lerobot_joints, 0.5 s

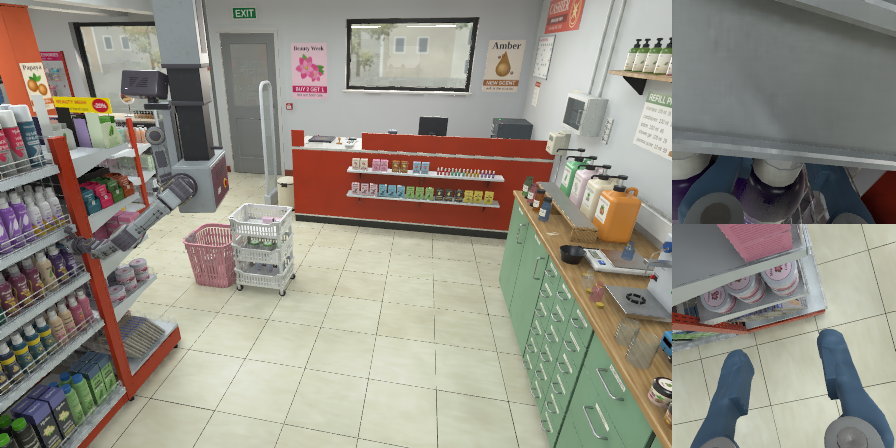R joints 131 -9 22 144 35 36 -131, 312 -200 141, 52 -14 -84, -26 -97 0, 46. L joints 51 34 96 70 -26 9 67, 602 152 149, 93 -36 -8, -36 -93 0, 24. Torso joints 594. Base. Camera -541 1740 934, -4 -91 -41, -100 4 0
{"right_j1.pos": 131.2, "right_j2.pos": -9.5, "right_j3.pos": 21.7, "right_j4.pos": 143.9, "right_j5.pos": 35.4, "right_j6.pos": 36.2, "right_j7.pos": -130.8, "right_grip.pos": 64, "left_j1.pos": 51.3, "left_j2.pos": 34.1, "left_j3.pos": 96.3, "left_j4.pos": 69.9, "left_j5.pos": -25.9, "left_j6.pos": 8.5, "left_j7.pos": 66.8, "left_grip.pos": 34, "t1.pos": 593.7, "forward.pos": 0.0, "left.pos": 0.0, "turn_left.pos": 0.0}

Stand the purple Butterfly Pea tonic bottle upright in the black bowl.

{"right_j1.pos": 131.3, "right_j2.pos": -9.2, "right_j3.pos": 21.7, "right_j4.pos": 143.9, "right_j5.pos": 35.3, "right_j6.pos": 36.2, "right_j7.pos": -131.0, "right_grip.pos": 64, "left_j1.pos": 42.0, "left_j2.pos": 34.5, "left_j3.pos": 97.6, "left_j4.pos": 71.3, "left_j5.pos": -47.3, "left_j6.pos": -2.6, "left_j7.pos": 59.4, "left_grip.pos": 20, "t1.pos": 593.4, "forward.pos": -0.1, "left.pos": 0.0, "turn_left.pos": 0.0}
